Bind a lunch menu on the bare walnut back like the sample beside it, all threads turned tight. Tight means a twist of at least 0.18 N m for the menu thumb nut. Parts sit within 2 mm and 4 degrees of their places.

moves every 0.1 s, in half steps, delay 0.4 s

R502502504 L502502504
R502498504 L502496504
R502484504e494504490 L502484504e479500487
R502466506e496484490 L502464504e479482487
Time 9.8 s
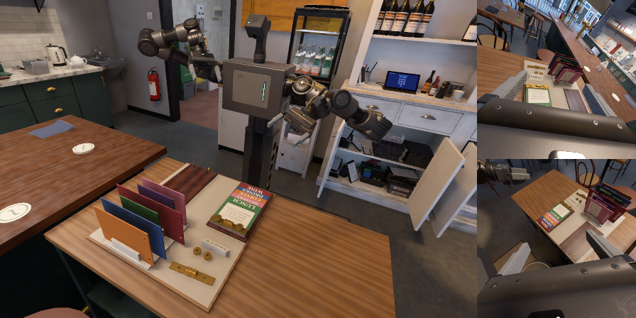C532 R471563517533565432414491450110e394534577 L544587437426529439433473569110e654592480

R504450506e496470490 L502450504e479468487
R504442506e496466492 L502442504e477462481
R504444506e498468492 L502446504e477464483
R502452504e496474490 L502452504e479470485
R502456504e496474488 L502456502e479472487
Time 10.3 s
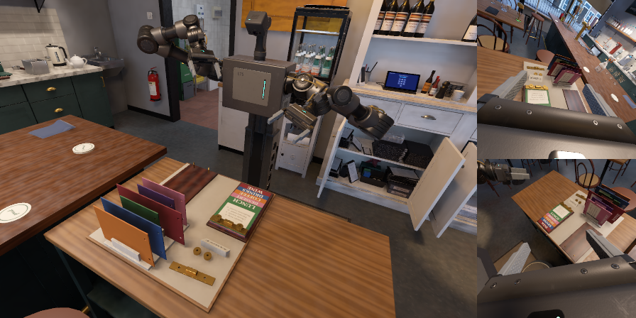C532 R471555517533565432414491450110e394528578 L544580437426529439433473569110e654586480

R504458504e494476488 L502458502e482474489
R504468504e494480488 L502468504e484482493
R504484506e494500488 L502484504
hold
hold
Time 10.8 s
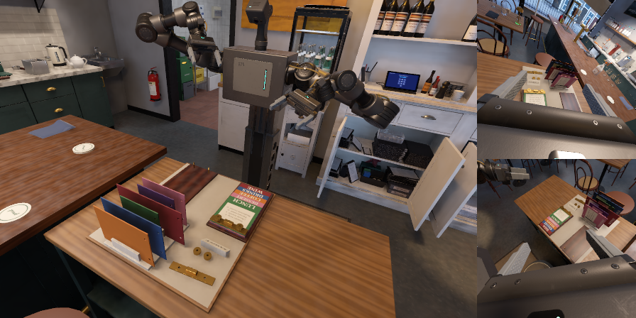C532 R471544517533565432414491450110e394516578 L544569437426529439433473569110e653573480

hold
hold
hold
B500500502
B500500509
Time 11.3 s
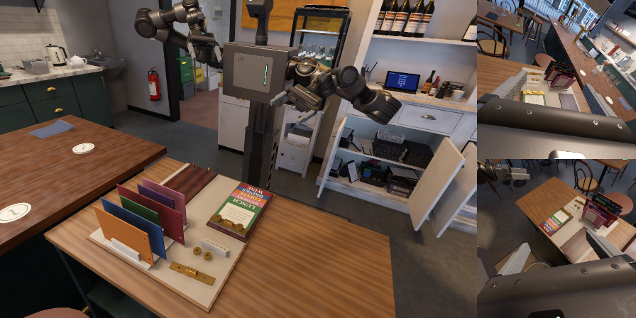C532 R471542517533565432414491450110e394513578 L544567437426529439433473569110e654571480

L504500504 B500500520
B500500532
R508500502 L508500502 B500500542
B500500551
L508500504 B500500559
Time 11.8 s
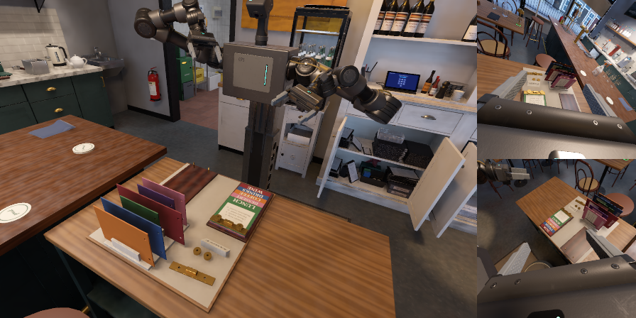C532 R473542515535565433416491447110e394513574 L549567438428529437430473567110e656571483

B500500566
R504500506 B500500572
B500500578
L506500504 B498500584
B498501587
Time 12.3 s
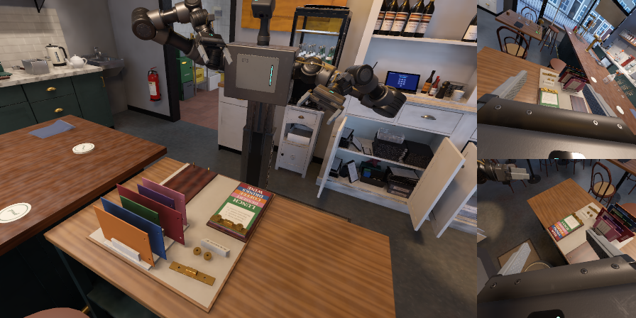C532 R489542504546565440426491433110e400513547 L577567442441529425420473553110e675571507

R532498499 L536516499 B500501585
L550526498502498504500 B501501585
L548530502 B501501582
L530522511502496504500 B501501580
L509512516 B500501574
